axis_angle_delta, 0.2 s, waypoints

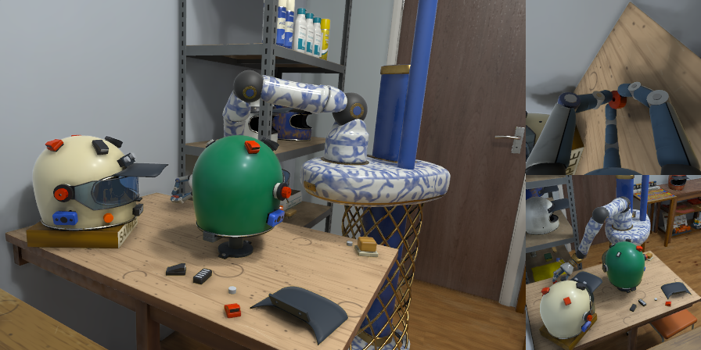R 516 -407 43, 62 -61 -49, -35 34 -87, 17, tips 0 -10 142, 19 5 145, -19 6 146. Base. Camera 908 915 429, -49 -84 -21, -87 49 5

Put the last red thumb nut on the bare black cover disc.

position: -0.4 1.0 1.9; rotation: 0.94 -0.32 0.15 5.2; gripper: 0.2; thumb: 0.0 0.0 0.0; index: -1.3 -0.3 -0.5; middle: 1.3 -0.2 -0.6
base: 0.0 0.0 0.0
